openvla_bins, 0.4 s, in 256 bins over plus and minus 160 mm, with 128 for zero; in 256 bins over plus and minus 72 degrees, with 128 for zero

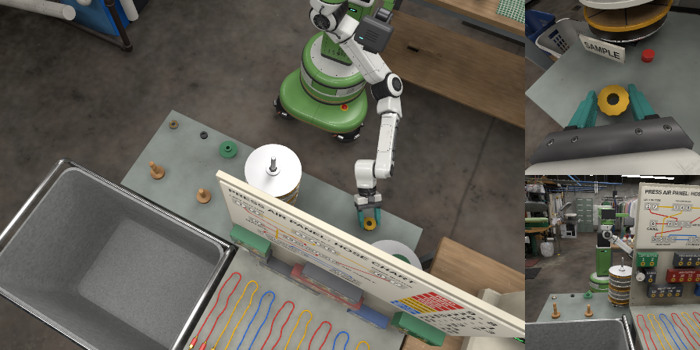R 425 191 1554, 15 95 29, -98 17 -5, 55. Base. Camera 1548, -1 -37 -93

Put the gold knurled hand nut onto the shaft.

105 103 84 128 130 133 123 128 128 128
